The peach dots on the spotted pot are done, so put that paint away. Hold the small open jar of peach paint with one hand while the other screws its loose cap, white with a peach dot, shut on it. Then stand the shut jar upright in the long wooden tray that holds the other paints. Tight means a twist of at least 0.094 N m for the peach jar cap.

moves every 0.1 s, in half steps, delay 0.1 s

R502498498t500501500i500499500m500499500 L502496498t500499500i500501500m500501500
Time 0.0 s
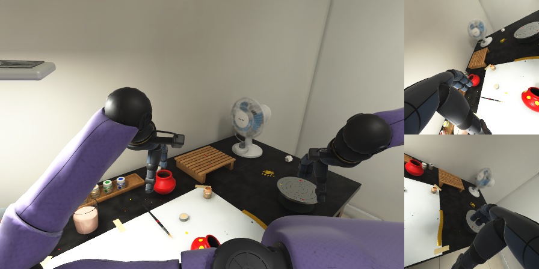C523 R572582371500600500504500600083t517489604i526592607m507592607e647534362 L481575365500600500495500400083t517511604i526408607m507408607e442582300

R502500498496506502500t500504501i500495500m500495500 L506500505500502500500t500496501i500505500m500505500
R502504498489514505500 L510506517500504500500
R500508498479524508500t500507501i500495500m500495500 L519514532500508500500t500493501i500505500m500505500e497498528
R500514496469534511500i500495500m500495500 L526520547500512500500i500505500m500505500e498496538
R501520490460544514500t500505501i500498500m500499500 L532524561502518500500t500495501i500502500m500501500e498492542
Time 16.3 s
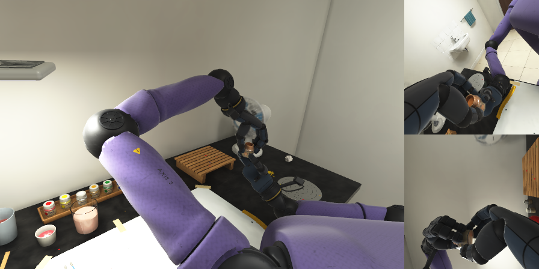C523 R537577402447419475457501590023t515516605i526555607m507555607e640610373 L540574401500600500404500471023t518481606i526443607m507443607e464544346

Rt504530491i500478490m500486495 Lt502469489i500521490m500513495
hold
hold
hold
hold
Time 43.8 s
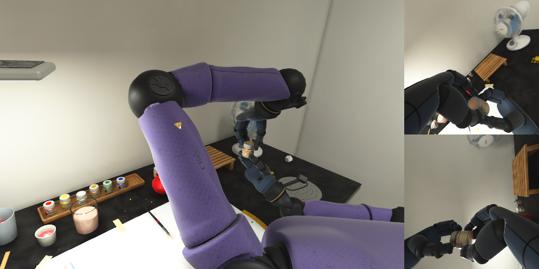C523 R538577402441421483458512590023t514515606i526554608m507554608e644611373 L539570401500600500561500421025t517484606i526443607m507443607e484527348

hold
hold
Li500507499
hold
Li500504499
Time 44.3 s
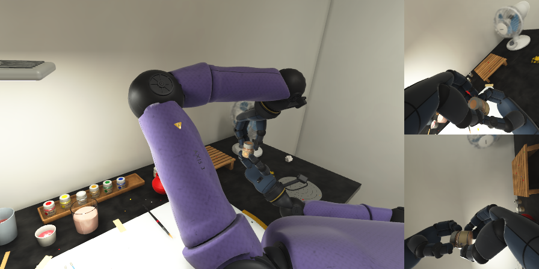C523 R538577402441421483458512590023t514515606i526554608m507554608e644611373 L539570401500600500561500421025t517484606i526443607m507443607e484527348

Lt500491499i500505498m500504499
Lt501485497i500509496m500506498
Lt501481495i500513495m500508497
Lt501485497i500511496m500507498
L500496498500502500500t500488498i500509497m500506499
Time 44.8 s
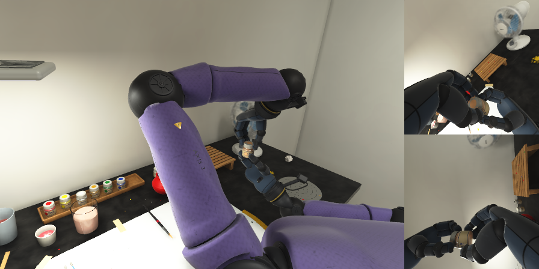C523 R538577402441421483458512590023t514515606i526554608m507554608e643611373 L539570401500600500561499421021t517481606i526444607m507444607e484527348

L502496498500518500500
L502496498500538500500m500505498
L502498498500562500500
L502498498502580500500e438550496
L500498498502588500500
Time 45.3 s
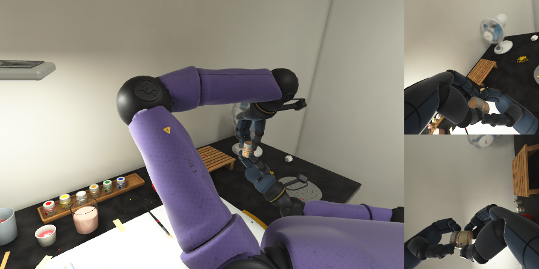C523 R538577402441421483458512590023t514515606i526554608m507554608e643611373 L539570401500600499529499404022t517482606i526445607m507445607e474534346

L500498498502592500500
L502498498502592500500e457558504
L502498498502590500500t499487497
L502498498500592500500t499485496i500509496
L502496498500590500500t500484496i500510496m500505498e494540526
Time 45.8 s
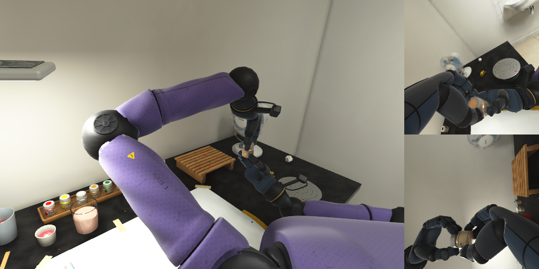C523 R538578402441421483458512590023t514515606i526554608m507554608e643611373 L539570401501600500446500416022t517482606i526445607m507445607e462548346

L502498498502578500500t500482495i500511495m500506498
Rt504527493i500482492 L500498498502564500500
Rt504529492i500480491m500487495 L500498496502558502500
Rt505532490i500479490 L502498496500556502500t499483496
Rt506533489i500478489m500486494 L502498498500554502500
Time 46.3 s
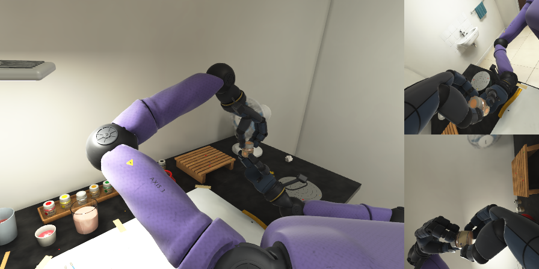C523 R538577402441421483458512590023t513516606i526554608m507554608e643611373 L539570401501600500406501467021t518481606i526445607m507445607e464553352

L502498498500556502500e527516539
L502498496500556502500
L502498498500554502500
L502496496500542502500t495483496i500512495
L502498496500528502500
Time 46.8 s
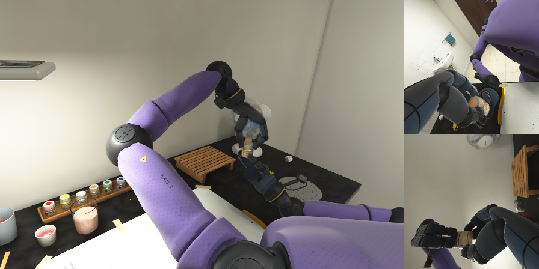C523 R538577402441421483458512590022t512516606i526554608m507554608e643612374 L539570401501600500401501516021t521481606i526445607m507445607e470556360

L500498496500522502500
R502496498500500500500 L502498498500500500500
Lt493484495
R501496494t510532490 L500496496
hold
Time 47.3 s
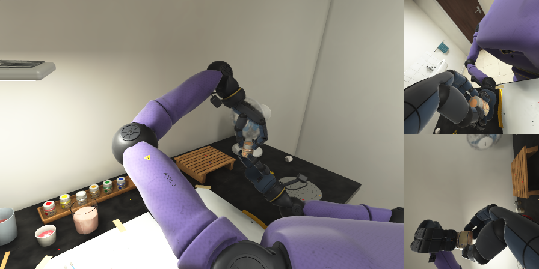C523 R538577403441421484459513590022t511516605i526554608m507554608e643612374 L539570401502600500402502522021t520481606i526445607m507445607e470556360

hold
Rt509531491i500479490m500487495
Rt505516497i500490496m500493498 Lt493483495
Rt500499500i500501500m500501500
Rt500498500i500502500m500502500
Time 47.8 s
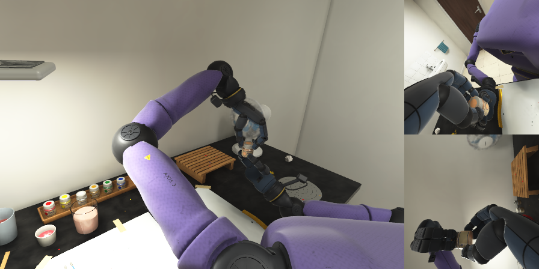C523 R538577402441421484459513590022t512516606i526554608m507554608e643612374 L539570401502600500402502522021t519481605i526445607m507445607e470556360

Rt501496500i500504500m500504500
Rt503492499i500513499m500511499 Lt502482496m500507498
Rt504488499i500519498m500519498 Lt503485497i500511496
Rt504495500i500518498m500514499 Lt503487498i500509497m500506499
Rt503500500i500508499m500507499
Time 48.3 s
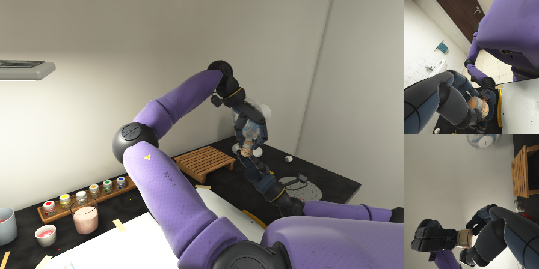C523 R538577402441421483458512590048t514506605i526569607m507569607e643612374 L539570401501600500403501522021t516481605i526445607m507445607e471556361

Ri500501500
Rt501503500i500498500m500498500 Lm500505498
hold
hold
L502492496
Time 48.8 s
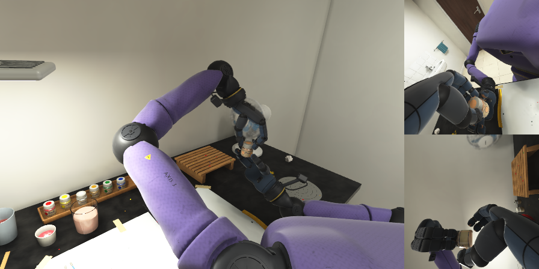C523 R538577402441421483458512590049t516508605i526572607m507572607e643612374 L539570401501600500403501523021t516482606i526445607m507445607e471556361

L502482496
L500468498
L498456500500498500500
L479458508500490500500
L454470520500480500500
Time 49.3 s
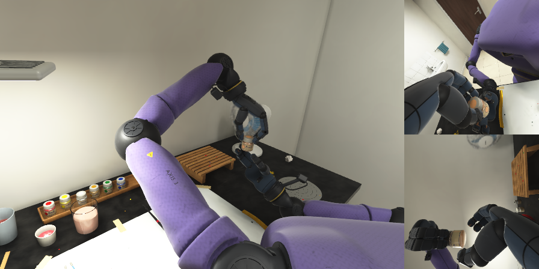C523 R538577402441421483458512590049t517508605i526572607m507572607e643612374 L538563401501600499402501521021t516482606i526445607m507445607e472552360

L431484532500468500500
L416496538502458502500
L410506540502450502500
L412514540500444500500e466522475
L418522537500442500500
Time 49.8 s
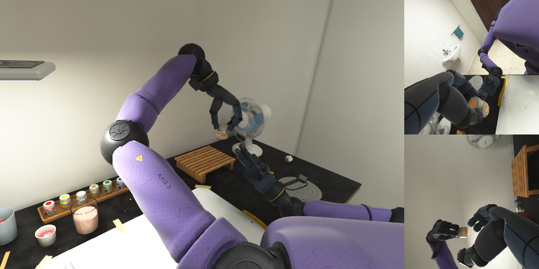C523 R538577402441421483458512590049t517508605i526572607m507572607e643612374 L520561411501600500401501489021t516482606i526445607m507445607e466553354

L424528535500444502500
L431528532500444502500
L433530530500442500500t500485497
L435530530502442500500t500486497
L435530530500444502500
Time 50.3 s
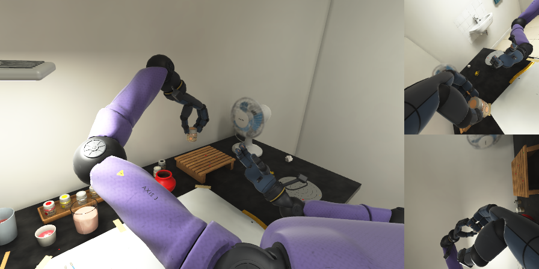C523 R538577402441421483458512590049t517508605i526572607m507572607e644612374 L496570422501600501425501434021t516482606i526445607m507445607e456559344

L437530528500444502500t500485497
L437528528500444502500t500486497
L435528528500444500500e492518495
L435530530502442500500
R502498498 L433532532500442502500
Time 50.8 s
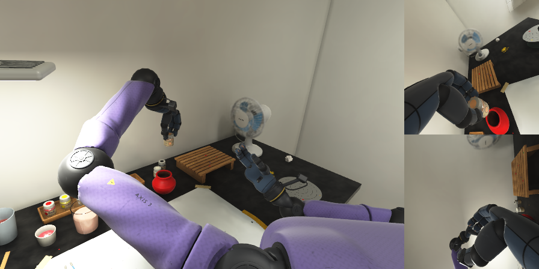C523 R538577402441421483458512590049t517508605i526572607m507572607e644612374 L478579431500600500470500405021t516482606i526445607m507445607e453563341

L431532532500442502500t500485497
L429536531500444500500t500484496i500510496m500506498
L427542533500444500500t500482496i500511496m500507498
L431550532500446502500t500481495i500512495
L437560528502448502500
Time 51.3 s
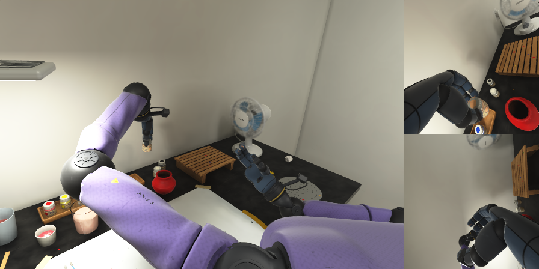C523 R538577402441421483458512590049t517508605i526572607m507572607e644612374 L457591441500600500524500403021t516481606i526445607m507445607e455564345

L446566523502456500500
L460566516500466500500
L475562510500478502500t500484497i500511496m500506498
L485556507500490502500t500487497i500509496m500505498
L490546503502496500500e503526514
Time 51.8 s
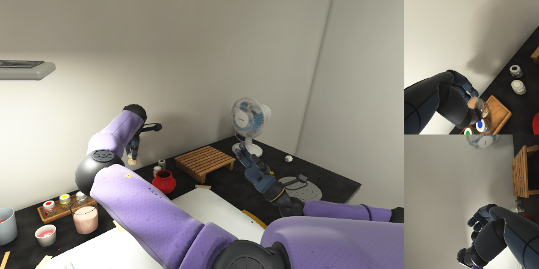C523 R538577402441421484458512590049t517508605i526572607m507572607e644612374 L445609446499600500554500416021t516481606i526445607m507445607e457568350

L494536501i500509497
L496526500500500500500
L498516498
L500508498
hold
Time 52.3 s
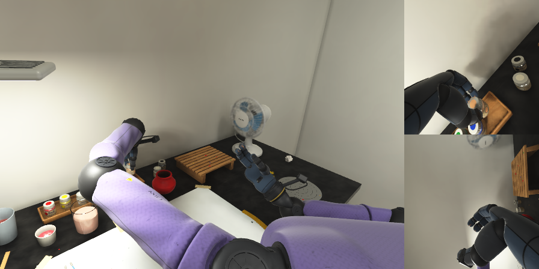C523 R538577402441421483458512590049t517508605i526572607m507572607e644612374 L444618447499600500554500416021t516482606i526445607m507445607e456571350

hold
hold
hold
hold
hold
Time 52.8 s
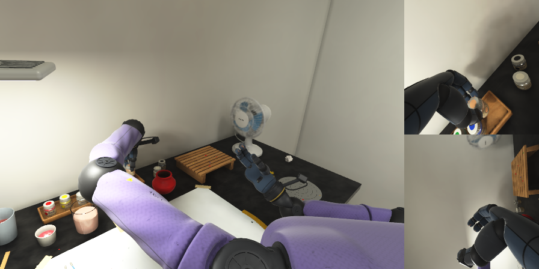C523 R538577402441421483458512590049t517508605i526572607m507572607e644612374 L443619447499600500554500416021t516482606i526445607m507445607e456571351

hold
hold
hold
hold
hold
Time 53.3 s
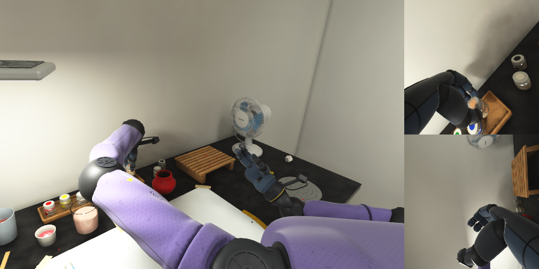C523 R538577402441421483458512590049t517508605i526572607m507572607e644612374 L444619447499600500554500416021t516482606i526445607m507445607e456571351

hold
hold
hold
hold
hold
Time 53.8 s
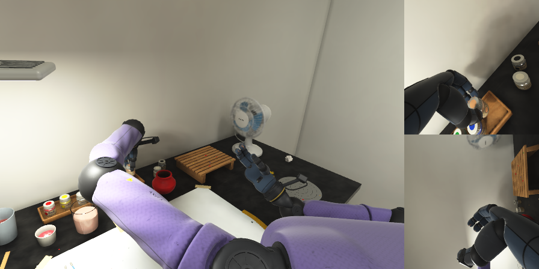C523 R538577402441421483458512590049t517508605i526572607m507572607e644612374 L444619447499600500554500416021t516482606i526445607m507445607e456571351

hold
hold
hold
hold
hold
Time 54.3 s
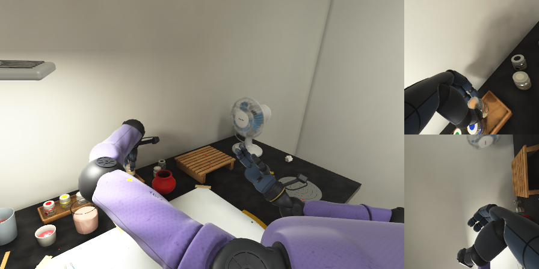C523 R538577402441421483458512590049t517508605i526572607m507572607e644612374 L444619447499600500554500416021t516482606i526445607m507445607e456571351

hold
hold
hold
hold
hold
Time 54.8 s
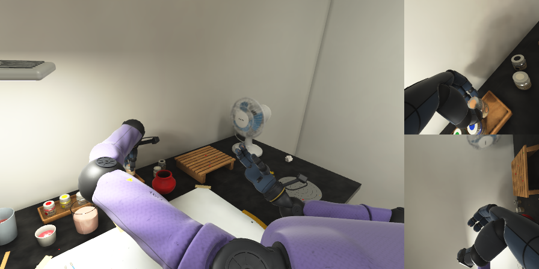C523 R538577402441421483458512590049t517508605i526572607m507572607e644612374 L444619447499600500554500416021t516482606i526445607m507445607e456571351

hold
hold
hold
hold
hold
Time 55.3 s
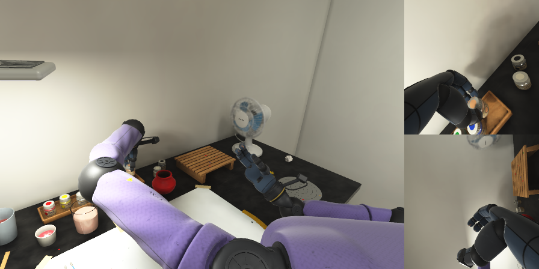C523 R538577402441421483458512590049t517508605i526572607m507572607e644612374 L444619447499600500554500416021t516482606i526445607m507445607e456571351

hold
hold
hold
hold
hold
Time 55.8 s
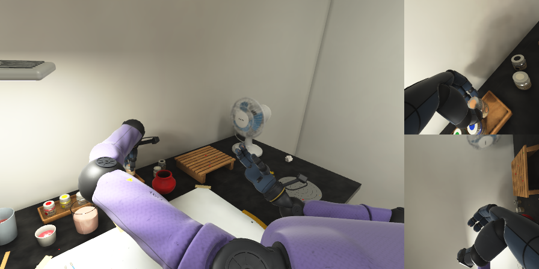C523 R538577402441421483458512590049t517508605i526572607m507572607e644612374 L444619447499600500554500416021t516482606i526445607m507445607e456571351

hold
hold
hold
hold
Lt501486497
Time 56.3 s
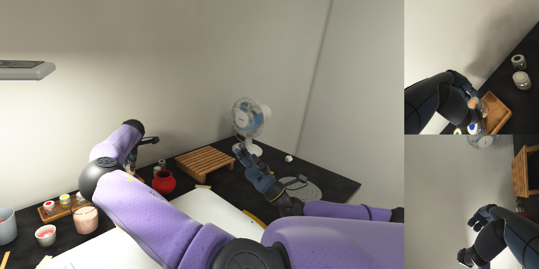C523 R538577402441421483458512590049t517508605i526572607m507572607e644612374 L444619447499600500554500416021t516482606i526445607m507445607e456571351

hold
hold
hold
hold
hold
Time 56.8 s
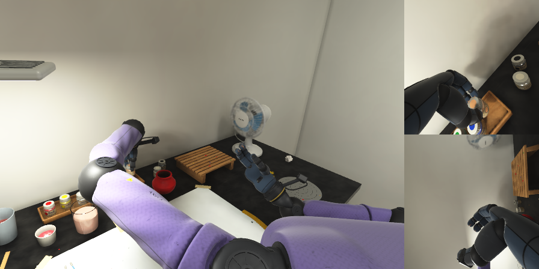C523 R538577402441421483458512590049t517508605i526572607m507572607e644612374 L444619447499600500554500416021t516482606i526445607m507445607e456571351

hold
hold
hold
hold
hold
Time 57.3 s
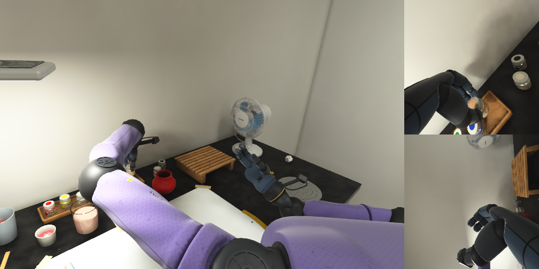C523 R538577402441421483458512590049t517508605i526572607m507572607e644612374 L444619447499600500554500416021t516482606i526445607m507445607e456571351

hold
hold
hold
hold
hold
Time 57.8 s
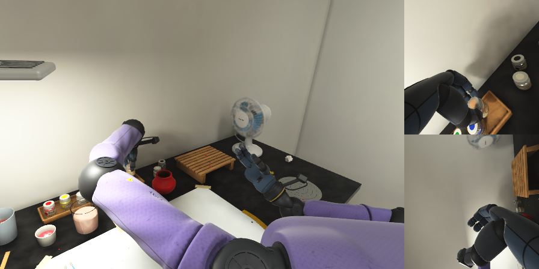C523 R538577402441421483458512590049t517508605i526572607m507572607e644612374 L444619447499600500554500416021t516482606i526445607m507445607e456571351

hold
hold
hold
hold
hold
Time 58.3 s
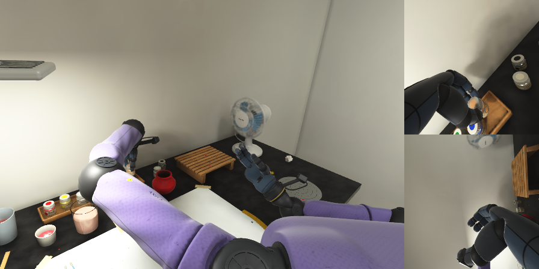C523 R538577402441421483458512590049t517508605i526572607m507572607e644612374 L444619447499600500554500416021t516482606i526445607m507445607e456571351

hold
hold
hold
hold
hold
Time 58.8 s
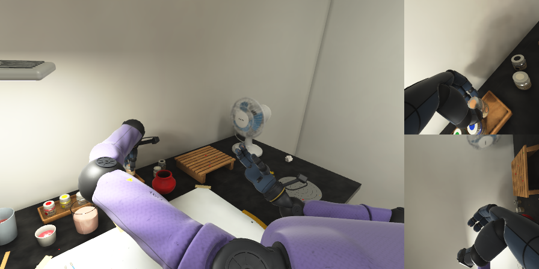C523 R538577402441421483458512590049t517508605i526572607m507572607e644612374 L444619447499600500554500416021t516482606i526445607m507445607e456571351

hold
hold
hold
hold
hold
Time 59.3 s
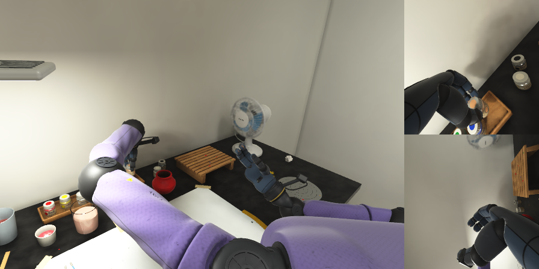C523 R538577402441421483458512590049t517508605i526572607m507572607e644612374 L444619447499600500554500416021t516482606i526445607m507445607e456571351

hold
hold
hold
hold
hold
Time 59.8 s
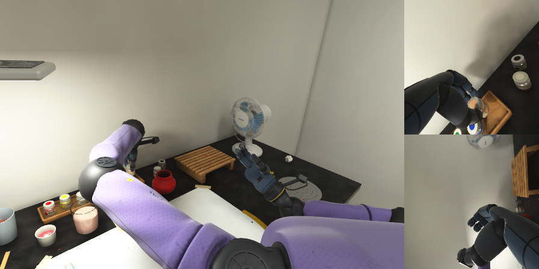C523 R538577402441421483458512590049t517508605i526572607m507572607e644612374 L444619447499600500554500416021t516482606i526445607m507445607e456571351

hold
hold
L502500498
L502504498
L502506498
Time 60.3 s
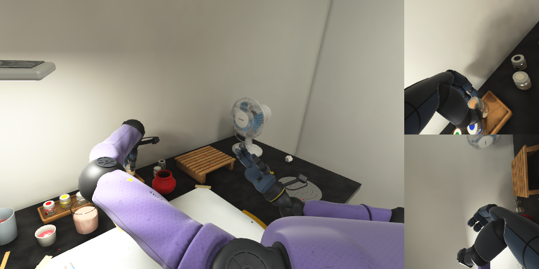C523 R538577402441421483458512590049t517508605i526572607m507572607e644612374 L444619448499600500554500416021t516482606i526445607m507445607e457572351

L502506498e507496509
L500506498e507496509
L502506498e507498509
L502506498e505506509
L502506498e505506507
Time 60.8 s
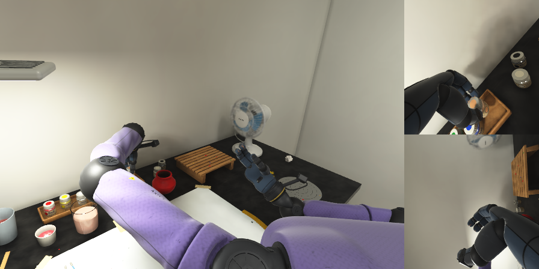C523 R538577402441421483458512590049t517508605i526572607m507572607e644612374 L443622448499600500554500416021t516482606i526445607m507445607e457571351

L500508496
L502506498
L502508498
L502508496
L502506496
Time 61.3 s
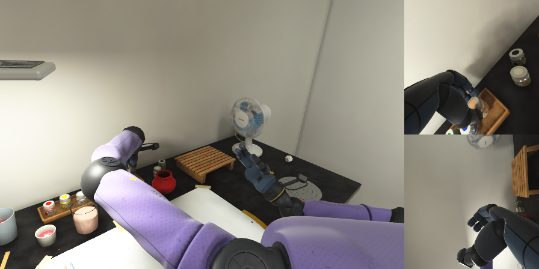C523 R538577402441421483458512590049t517508605i526572607m507572607e644612374 L443625448499600500554500416021t516482606i526445607m507445607e457572352

L500506496e507496509
L500504498
L502500498
L502500496
L502502496
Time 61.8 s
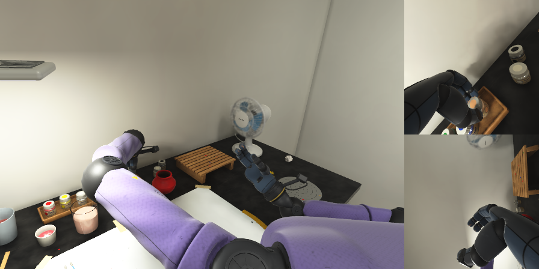C523 R538577402441421483458512590049t517508605i526572607m507572607e644612374 L443628448499600500554500416021t516482606i526445607m507445607e457572352

L502502498
L502500498
L502500496
L502502496
L502502496
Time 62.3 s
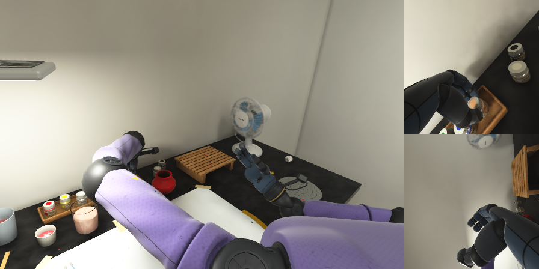C523 R538577402441421483458512590049t517508605i526572607m507572607e644612374 L443629448499600500554500416021t516482606i526445607m507445607e457572352

L502496498t502485497i500510496m500506498
Lt502484497
hold
L502496496
hold
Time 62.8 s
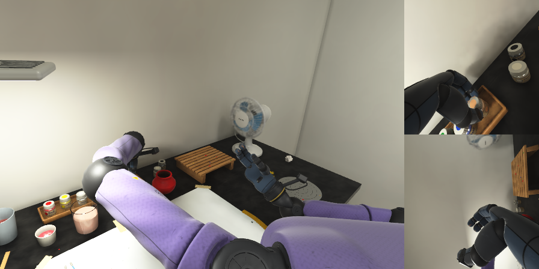C523 R538578402441421483458512590049t517508605i526572607m507572607e644612374 L443629448500600500554500416021t517482606i526445607m507445607e458572352

hold
Lt501486497i500510497
hold
hold
hold
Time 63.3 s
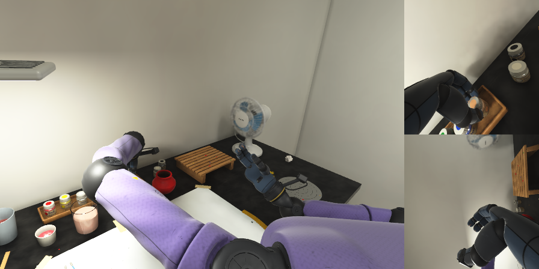C523 R538577402441421483458512590049t517508605i526572607m507572607e644612374 L443629448499600500554500416021t517482606i526445607m507445607e457572352

hold
hold
hold
hold
hold
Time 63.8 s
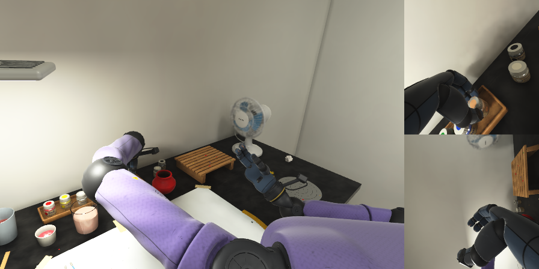C523 R538577402441421483458512590049t517508605i526572607m507572607e644612374 L443629448499600500554500416021t517482606i526445607m507445607e457572352

hold
hold
hold
hold
hold
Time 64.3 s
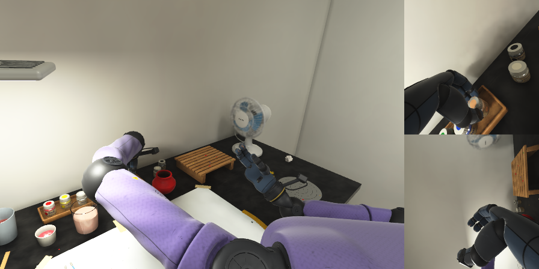C523 R538577402441421483458512590049t517508605i526572607m507572607e644612374 L443629448499600500554500416021t517482606i526445607m507445607e457572352

hold
hold
hold
hold
hold
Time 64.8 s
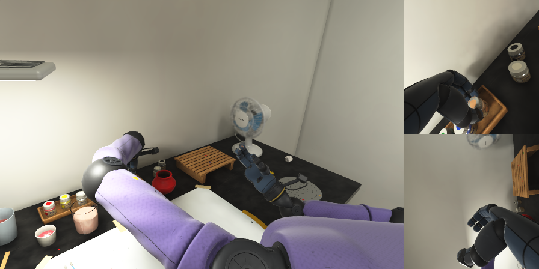C523 R538577402441421483458512590049t517508605i526572607m507572607e644612374 L443629448499600500554500416021t517482606i526445607m507445607e457572352

hold
hold
hold
hold
hold
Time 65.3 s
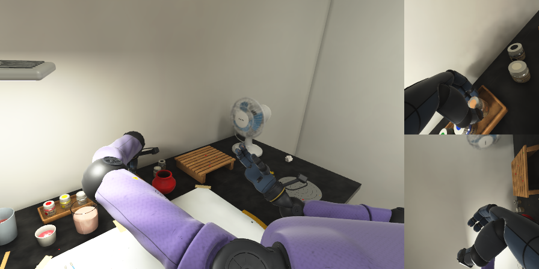C523 R538577402441421483458512590049t517508605i526572607m507572607e644612374 L443629448499600500554500416021t517482606i526445607m507445607e457572352

hold
Lt501491498i500504498m500501499
Lt500500499i500493500m500492500
Lt500507500i500486500m500488500
Lt500508500i500486500
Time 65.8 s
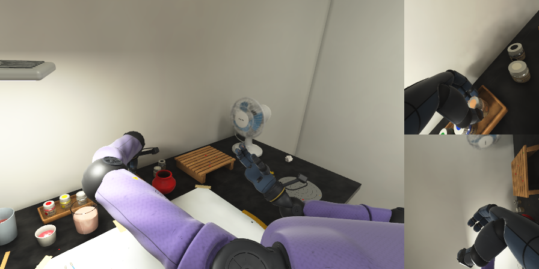C523 R538577402441421483458512590049t517508605i526572607m507572607e644612374 L443629448499600500554500416025t517482605i526441607m507441607e457572352

Lt500508500m500491499
Lt500503500i500496499
Lt500501500
hold
hold
